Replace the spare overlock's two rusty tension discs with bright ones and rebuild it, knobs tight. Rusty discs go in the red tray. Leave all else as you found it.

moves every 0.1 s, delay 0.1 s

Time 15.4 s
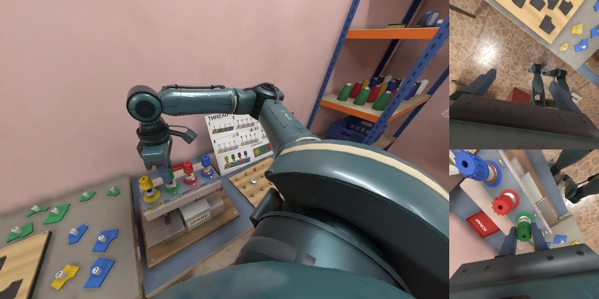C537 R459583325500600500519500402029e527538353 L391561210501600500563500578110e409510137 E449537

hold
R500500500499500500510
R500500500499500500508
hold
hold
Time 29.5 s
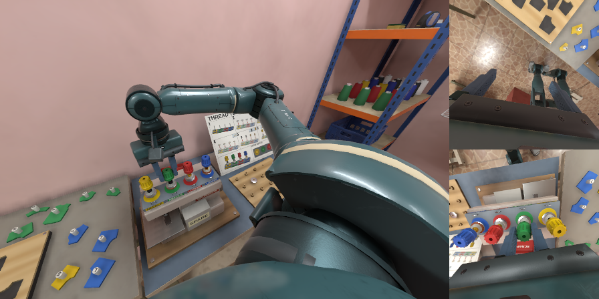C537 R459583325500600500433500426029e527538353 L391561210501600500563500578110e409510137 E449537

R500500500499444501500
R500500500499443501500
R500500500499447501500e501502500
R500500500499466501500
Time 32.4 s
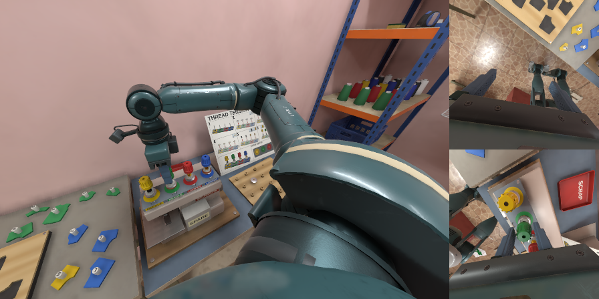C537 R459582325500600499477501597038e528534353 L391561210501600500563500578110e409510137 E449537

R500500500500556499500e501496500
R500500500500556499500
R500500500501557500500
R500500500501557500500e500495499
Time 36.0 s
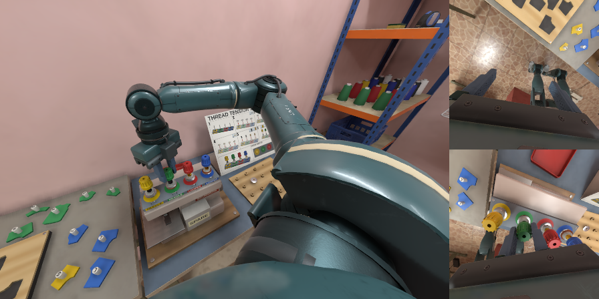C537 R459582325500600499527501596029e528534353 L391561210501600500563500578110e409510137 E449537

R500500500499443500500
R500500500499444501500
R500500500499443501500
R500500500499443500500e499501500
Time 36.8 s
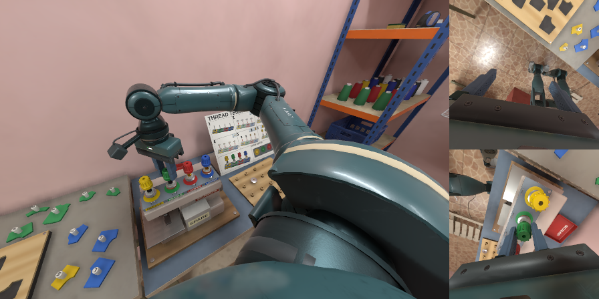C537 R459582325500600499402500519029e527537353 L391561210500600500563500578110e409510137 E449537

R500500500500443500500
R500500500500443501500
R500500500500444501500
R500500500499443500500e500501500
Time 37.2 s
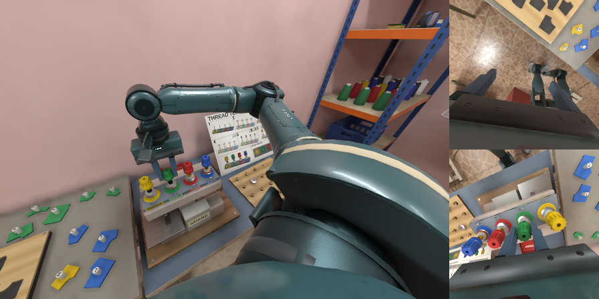C537 R459582325500600500419500441029e527538353 L391562210501600500563500578110e409510137 E449537

R500500500499443500500
R500500500499443501500
R500500500499443501500
R500500500499456501500
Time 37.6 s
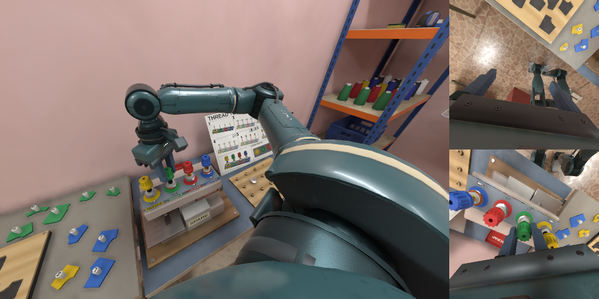C537 R459582325500600500489500401029e527539353 L391561210501600500563500578110e409510137 E449537

R500500500499478501500e502499500
hold
hold
R500500500500500500500
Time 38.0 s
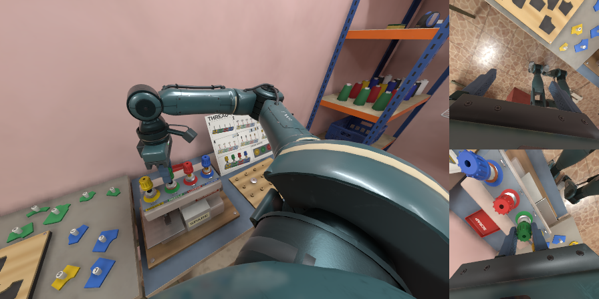C537 R459583325499600500518500402029e527539353 L391562210500600500563500578110e409511137 E449537

hold
hold
R500500500500500500510
R500500500500500500509
hold
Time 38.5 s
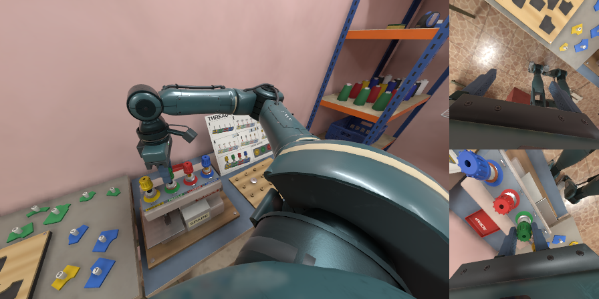C537 R459583325499600500518500402038e527539353 L391562210501600500563500578110e409511137 E449537

hold
R500500500500512500500
R500500500500534499500
R500500500500550499500
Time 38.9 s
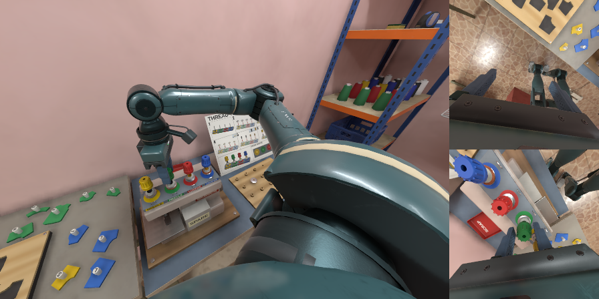C537 R459583325500600500497500400038e527539353 L391562210501600500563500578110e409511137 E449537

R500500500500556500500e502496500
R500500500500556500500
R500500500500557500500
R500500500500557499500
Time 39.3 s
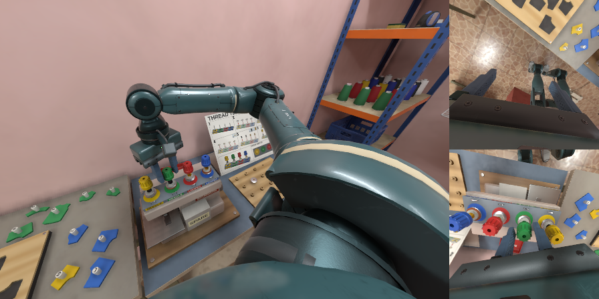C537 R459582325500600500425500434038e527538353 L391561210501600500563500578110e409510137 E449537

R500500500500557499500e500497500
R500500499500556500500
R500500500500556500500e502496500
R501500500500556499500
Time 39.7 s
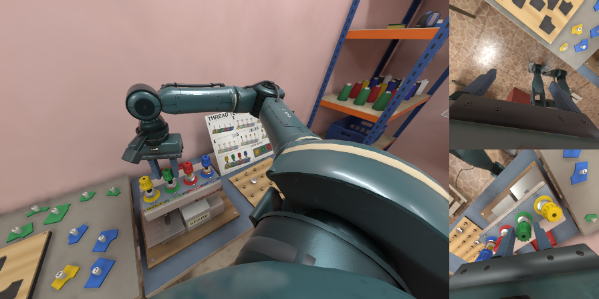C537 R459583325500600499401500510038e528537353 L391562210500600500563500578110e409511137 E449537

R500500500500557499500
R500500500500556499500e499495499
R500500500500556500500
R500500500501557500500
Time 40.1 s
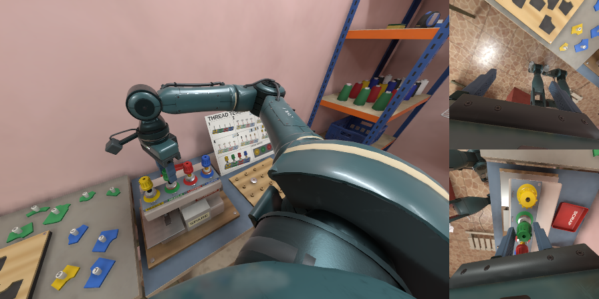C537 R459582325500600499440501580038e528535353 L391561210501600500563500578110e409510137 E449537

R500500500500557499500
R500500500500557499500e501496500
R500500500500556500500
R500500500500556500500
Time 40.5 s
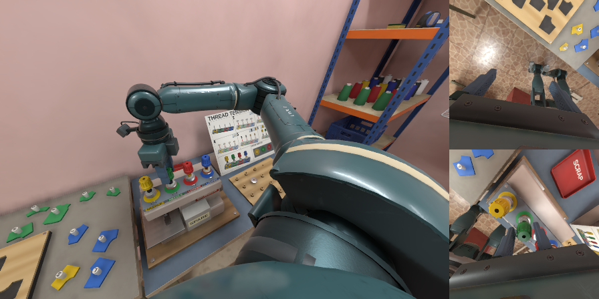C537 R459582325500600499517501598038e528534353 L391562210500600500563500578110e409510137 E449537

R500500500500557499500e499495499
R500500500500556499500
R499500500500557500500
R500500500500556500500
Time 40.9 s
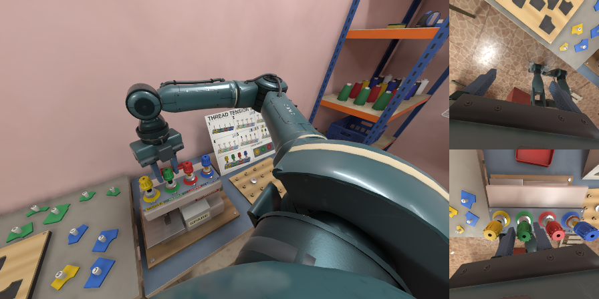C537 R459582325500600499584501554038e528533352 L391561210501600500563500578110e409510137 E449537

R500500500500556500500e500495499
R500500500500557499500
R500500500500557500500
R500500500500557500500
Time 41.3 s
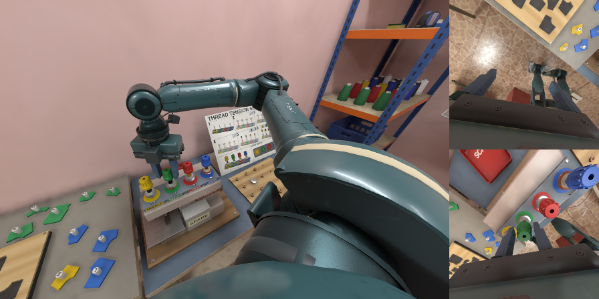C537 R459582325500600499599500485038e528531352 L391561210500600500563500578110e409510137 E449537

R500500500501556499500e501495500
R500500500500544499500
R500500500500522500500
hold
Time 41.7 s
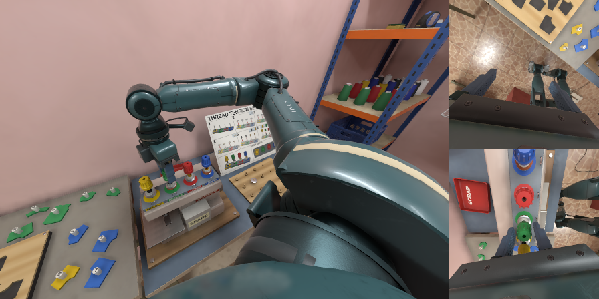C537 R459583325500600499566500425038e529530352 L391562210501600500563500578110e409510137 E449537

R500500500500501500500
hold
hold
R500500500500499500462
hold
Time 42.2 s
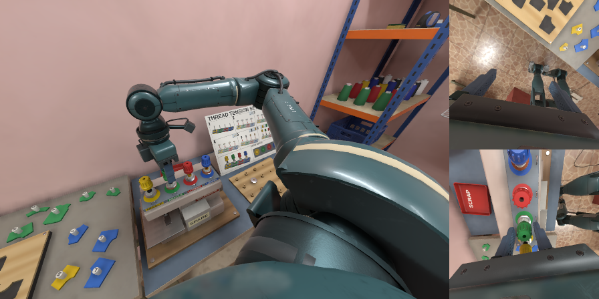C537 R459583325500600499565500424038e529530352 L391562210501600500563500578110e409510137 E449537

hold
hold
hold
hold
R500500500500488500500
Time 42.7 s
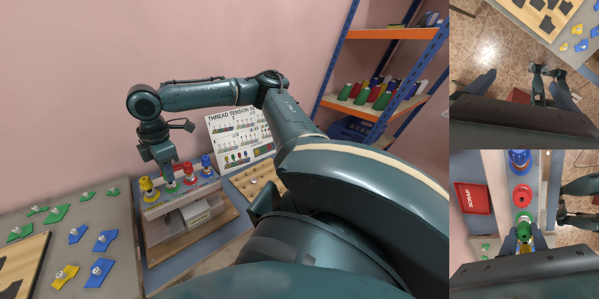C537 R459583325500600499565500424029e528530352 L391562210501600500563500578110e409510137 E449537

R500500500500467500500
R500499500500451500500
R500499500500445501500e501501500
R500499500500444501500
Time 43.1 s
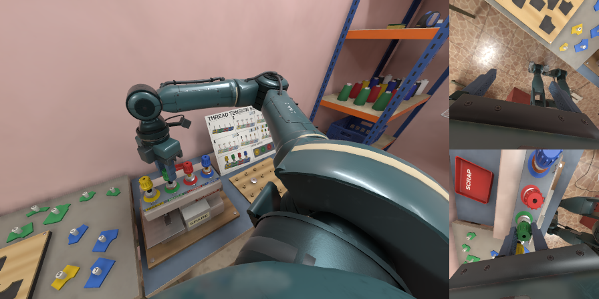C537 R459582325500600499594500466029e528531352 L391562210501600500563500578110e409511137 E449537

R500499500500445500500
R500499500500445500500
R500499500500444501500e500501500
R500499500499444501500
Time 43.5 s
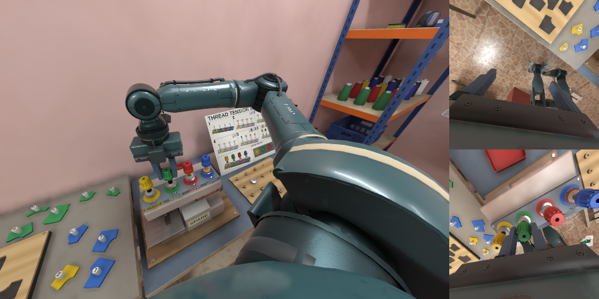C537 R459582325500600499590500544029e528533352 L391561210501600500563500578110e409510137 E449537

R500498500499444501500
R500498500499444501500
R500498500500444501500e500501500
R500498500500445501500
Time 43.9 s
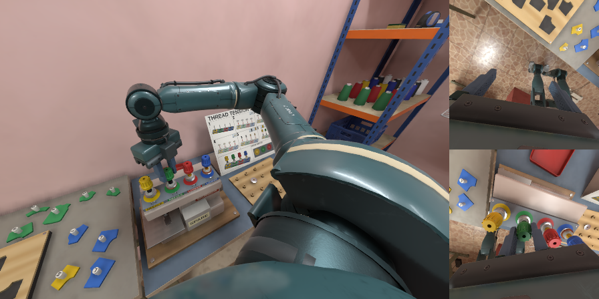C537 R459582325500600499529501596029e528534352 L391561210501600500563500578110e409510137 E449537

R500498500499445501500
R500498500499444500500
R500498500499444500500e499500500
R500497500499444501500
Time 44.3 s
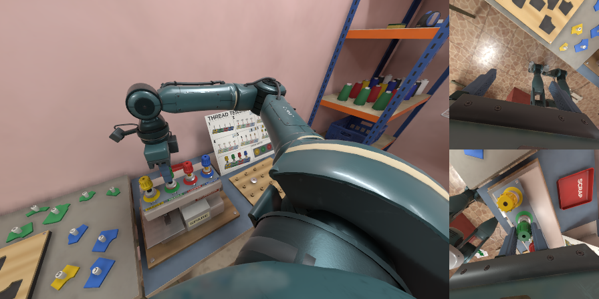C537 R459582325501600499451501587029e528535353 L391561210501600500563500578110e409510137 E449537

R500497500499445501500
R500497500500444500500
R500497500500444500500
R500497500500445501500e498499499
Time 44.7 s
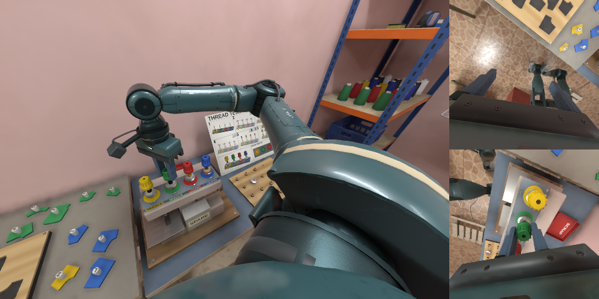C537 R459582325500600499403501525029e527537353 L391562210501600500563500578110e409510137 E449537

R500499499500444500500
R500500499500457500500
R500500500500478500500
hold
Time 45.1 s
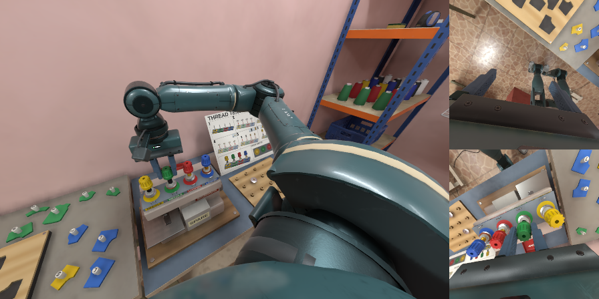C537 R459581325500600500409500458029e527537353 L391561210501600500563500578110e409510137 E449537

hold
R500495500
R501488500
R502479501
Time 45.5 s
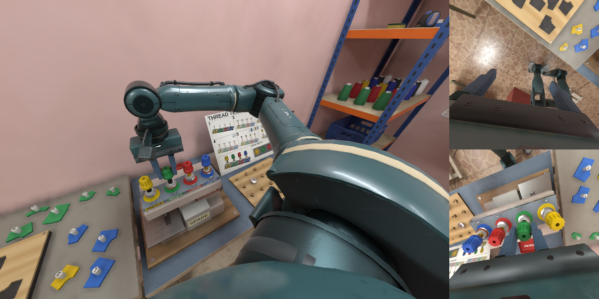C537 R459580325500600500410500457029e527536353 L391561210501600500563500578110e409510137 E449537

R505475502500502500500
R514480507500508500500
R525489512500514500500
R538496519500520500500e543500498
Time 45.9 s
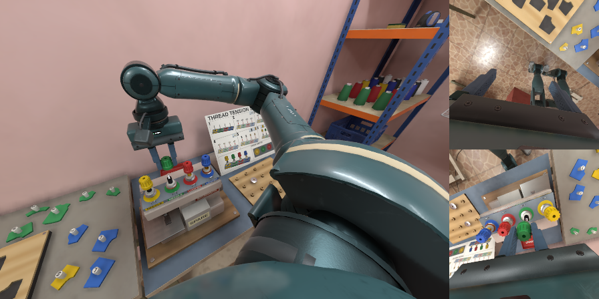C537 R463571327500600500407500463029e533534353 L391561210501600500563500578110e409510137 E449537

R548499523500525499500e555503495
R554500526500528499500e560508490
R557501527500530499500e561510484
R558503528500531499500
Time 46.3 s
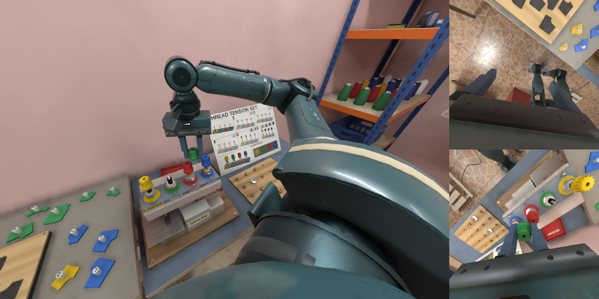C537 R483571337500600500400500500029e558537348 L391562210501600500563500578110e409511137 E449537

R557506528500530500500
R557511527501529499500
R556516526500529499500
R554522526500529499500
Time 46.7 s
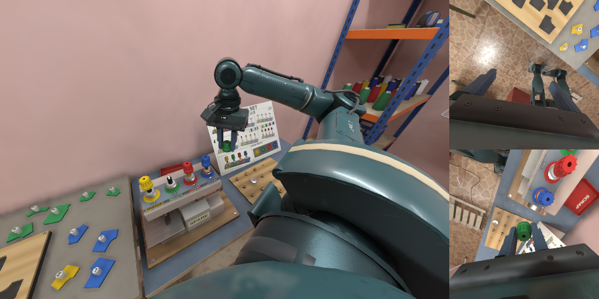C537 R508575348500600500410500543029e580542336 L391562210501600500563500578110e409511137 E449537

R552526525501528499500e537511463
R552530525501527499500e532508465
R550531524500526500500e525507468
R550532524500526500500
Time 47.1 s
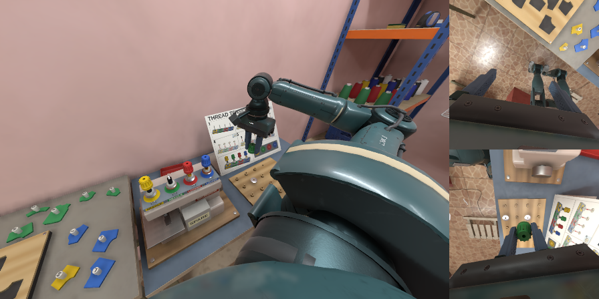C537 R530586359500600499434500575029e594545321 L391561210501600500563500578110e409510137 E449537

R550532524501526500500
R550532523501526499500
R550532523501526499500e508503485
R550532523500526499500e505505490
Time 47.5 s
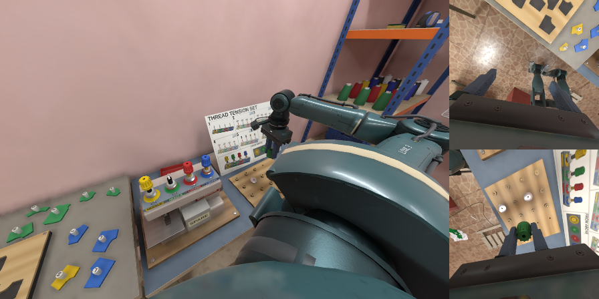C537 R551600369500600499468501595029e600546312 L391562210501600500563500578110e409511137 E449537

R549532524501526500500
R546534522501524500500
R541536520501522500500
R529537514500515499500
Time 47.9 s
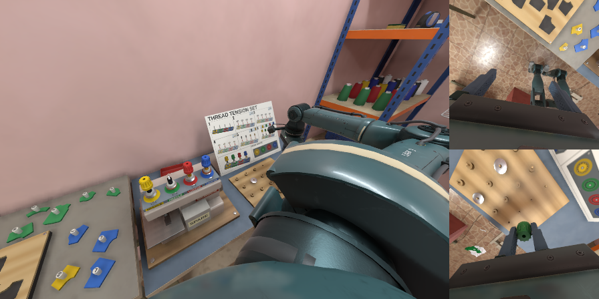C537 R569613377499600499500501600029e600547311 L391562210501600500563500578110e409511137 E449537

R517535509500509499500e495506508
R506526504
R501516502
R499507500
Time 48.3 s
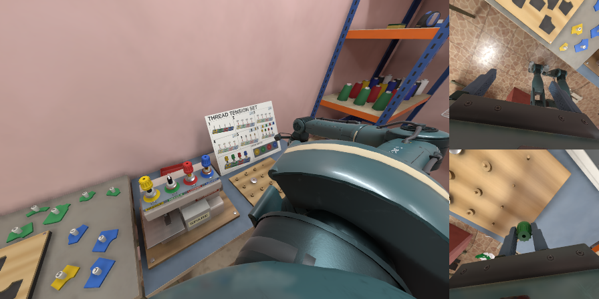C537 R578628381500600499516501599029e598549314 L391561210501600500563500578110e409510137 E449537

hold
hold
R500500500
hold
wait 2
